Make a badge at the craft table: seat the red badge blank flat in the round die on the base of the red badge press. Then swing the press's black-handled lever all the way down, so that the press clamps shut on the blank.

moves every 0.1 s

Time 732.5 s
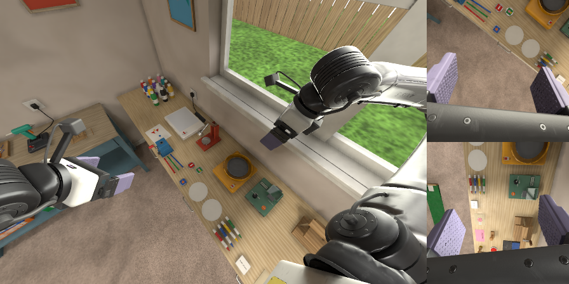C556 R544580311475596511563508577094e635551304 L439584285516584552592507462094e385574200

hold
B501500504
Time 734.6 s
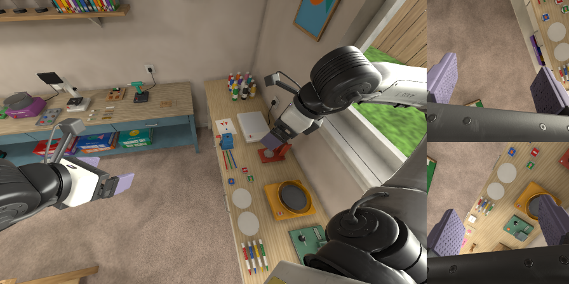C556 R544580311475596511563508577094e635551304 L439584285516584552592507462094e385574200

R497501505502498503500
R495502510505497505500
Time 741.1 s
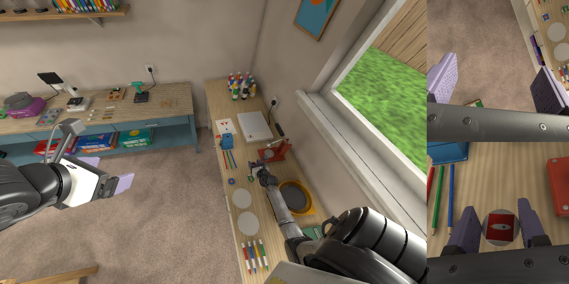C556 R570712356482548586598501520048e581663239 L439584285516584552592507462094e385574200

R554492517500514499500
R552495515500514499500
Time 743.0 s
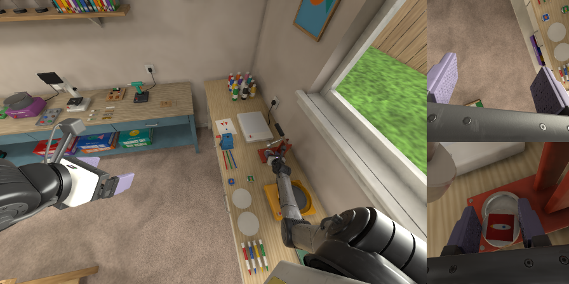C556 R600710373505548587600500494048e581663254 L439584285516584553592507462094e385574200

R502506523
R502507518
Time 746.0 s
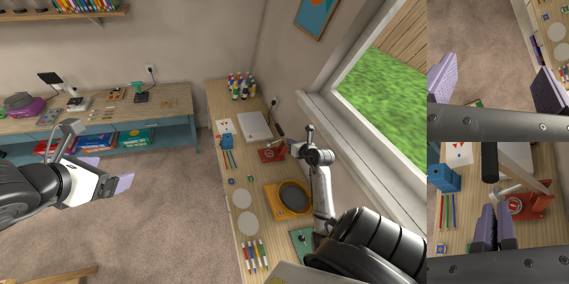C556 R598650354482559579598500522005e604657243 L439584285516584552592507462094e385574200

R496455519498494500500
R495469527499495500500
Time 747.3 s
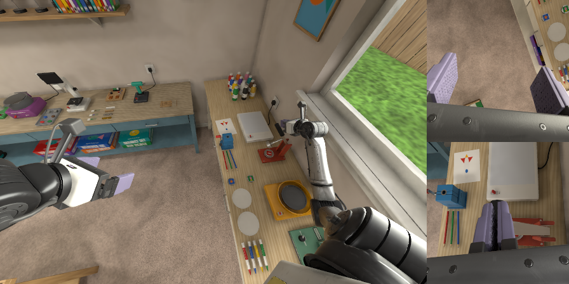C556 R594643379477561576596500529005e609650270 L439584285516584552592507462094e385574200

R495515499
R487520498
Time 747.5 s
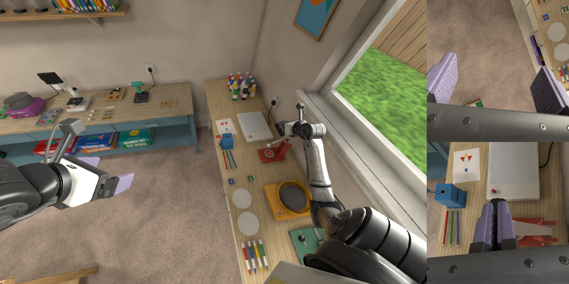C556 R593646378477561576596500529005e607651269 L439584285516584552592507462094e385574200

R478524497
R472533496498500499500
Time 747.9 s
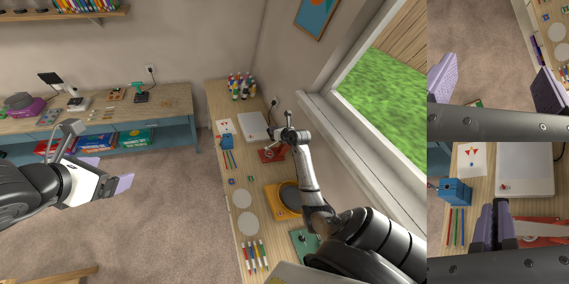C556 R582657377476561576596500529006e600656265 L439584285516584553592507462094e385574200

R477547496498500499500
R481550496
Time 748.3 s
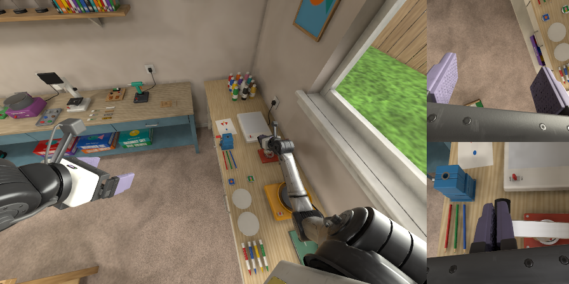C556 R572675376477561575595500530004e592660261 L439584285516584552592507462094e385574200

R494544497
R497535497e490503498
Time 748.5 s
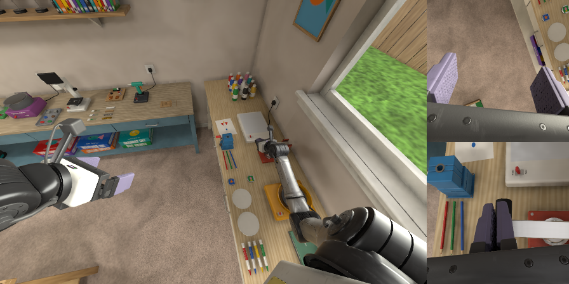C556 R571683376477562575595500530004e590660260 L439584285516584553592507462094e385574200

R500527498
R501523498
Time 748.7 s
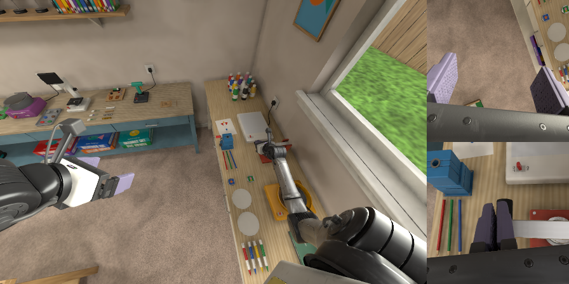C556 R570686376477562575595500530004e588661259 L439584285516584553592507462094e385574200

R501521498
R501521498
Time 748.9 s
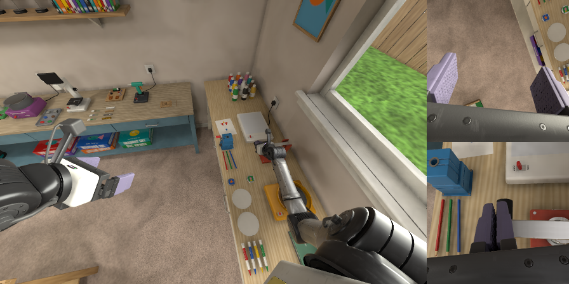C556 R570687376477561575595500530003e588661259 L439584285516584553592507462094e385574199

hold
hold
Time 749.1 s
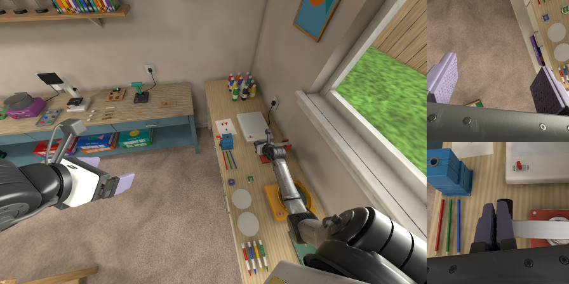C556 R570687376477561575595499530003e588661259 L439584285516584553592507462094e385574199

R502508498
R504494498
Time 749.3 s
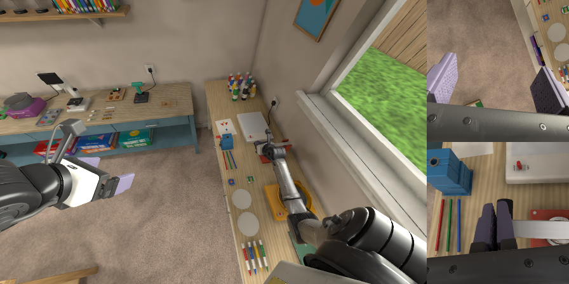C556 R570686375477562575595500530004e588661259 L439584285516584553592507462094e385574199

R508476499498500500500
R513464500499500500500
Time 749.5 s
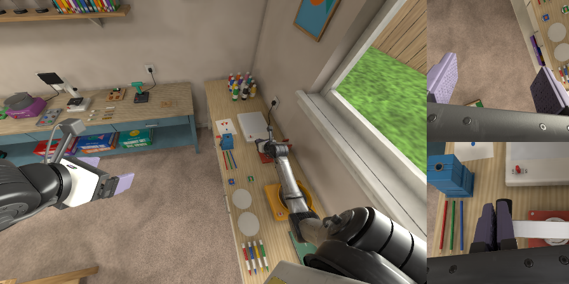C556 R571679376477562575595500530004e590660260 L439584285516584553592507462094e385574199

R519461501
R523462502500501500500
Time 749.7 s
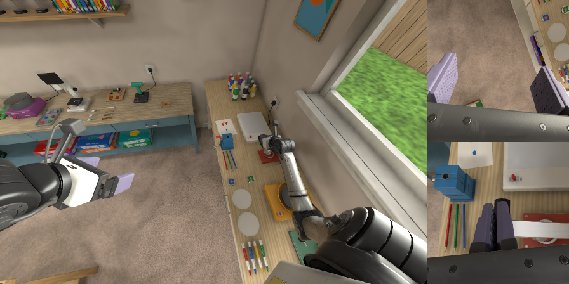C556 R575669376477562575595500530005e594659262 L439584285516584553592507462094e385574199

R528463502
R532465503e522489512
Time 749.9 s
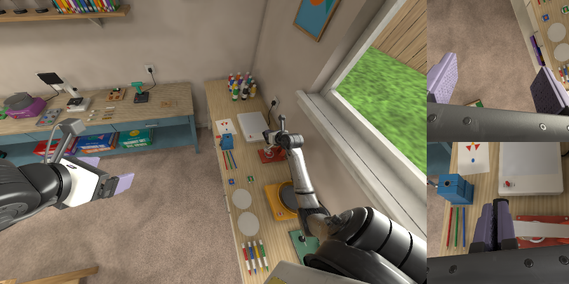C556 R580659377477561576596500529005e599656264 L439584285516584553592507462094e385574199

R534469504500500500500
R532474503
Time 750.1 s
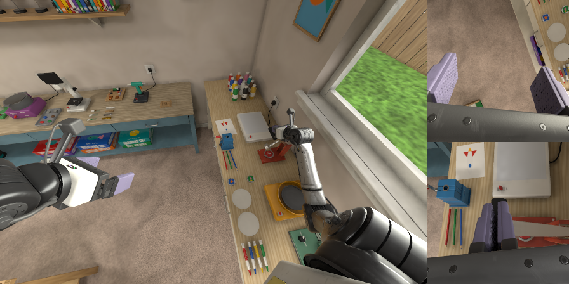C556 R588651378476561576596500529005e604654267 L439584285516584553592507462094e385574200

R524475501
R513475497500500499540
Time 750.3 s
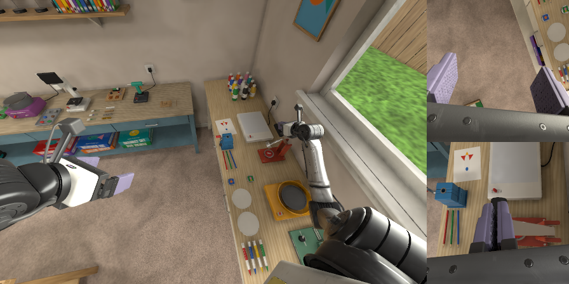C556 R593646378477561576596500529005e608651269 L439584285516584553592507462094e385574200

R504476489501500500540
R500479480500500500540
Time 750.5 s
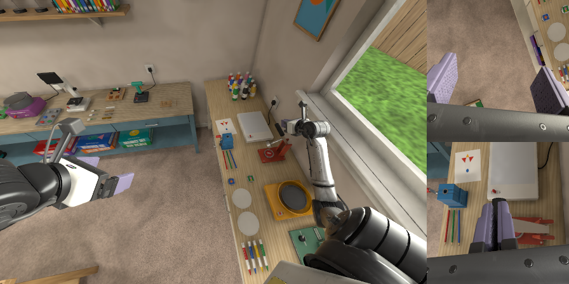C556 R594640376477560576596500529009e610650269 L439584285516584553592507462094e385574200

R491485470499500500540
R483489465500500500540
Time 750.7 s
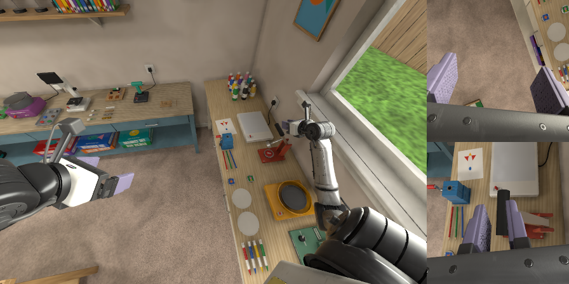C556 R593636370477561576596500529027e611650265 L439584285516584552592507462094e385574200

R483493470500500500540
R488496479500500500534
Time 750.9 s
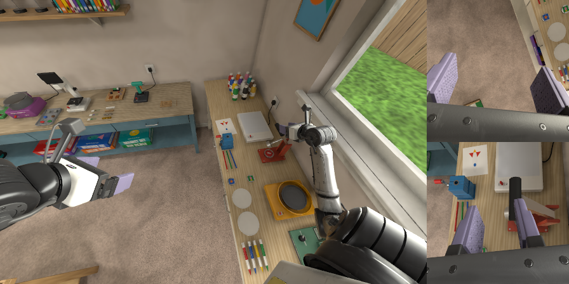C556 R589635363477561576596500529045e610652261 L439584285516584552592507462094e385574200

R494498490e494504493
hold
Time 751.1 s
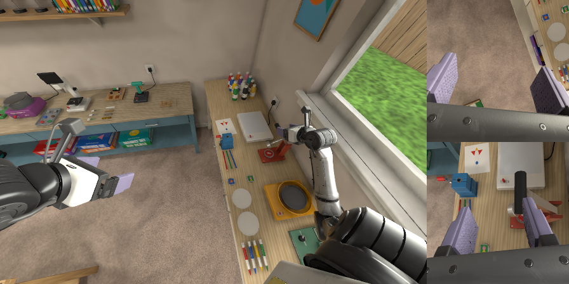C556 R587634360477561576596500529063e609653259 L439584285516584552592507462094e385574200

R499500500
hold
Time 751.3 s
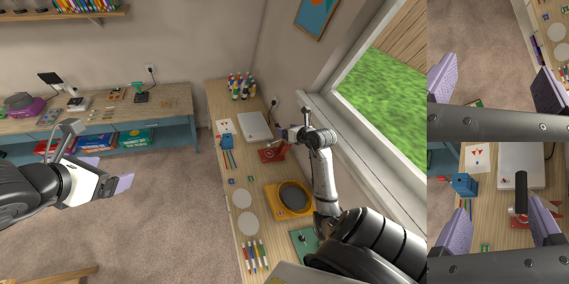C556 R587634360477561576596500529070e608653259 L439584285516584552592507462094e385574200

hold
hold
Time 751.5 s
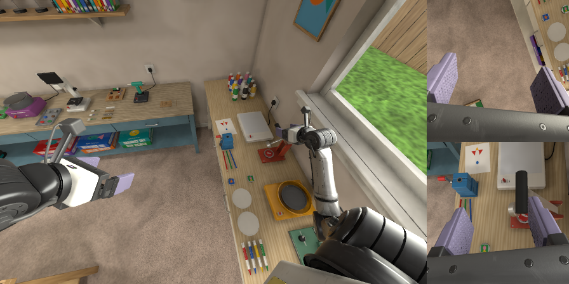C556 R587634360477561576596500529070e608653259 L439584285516584552592507462094e385574200

hold
hold
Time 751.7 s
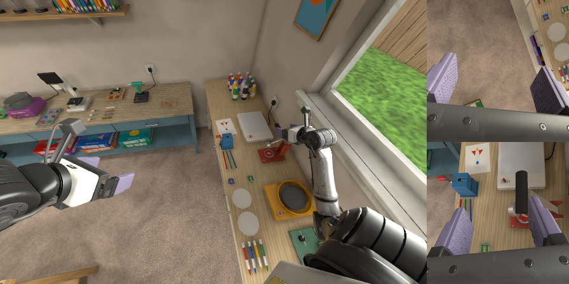C556 R587634360477561576596500529070e608653259 L439584285516584552592507462094e385574200

hold
hold
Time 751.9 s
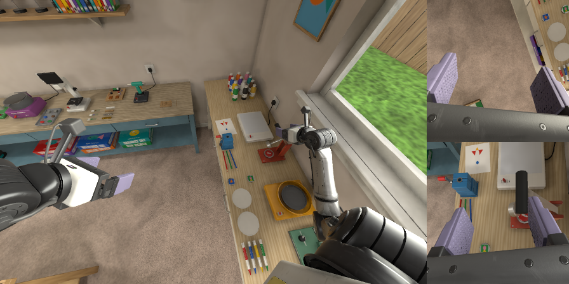C556 R587634360477561576596500529070e608653259 L439584285516584552592507462094e385574200

hold
hold
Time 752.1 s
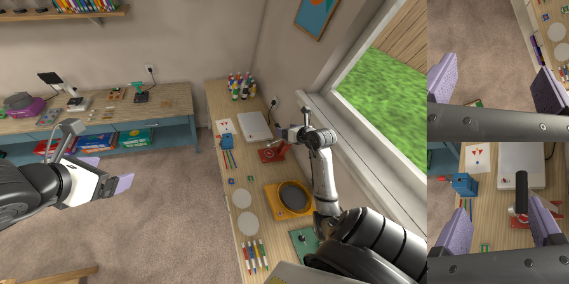C556 R587634360477561576596500529070e608653259 L439584285516584552592507462094e385574200

done
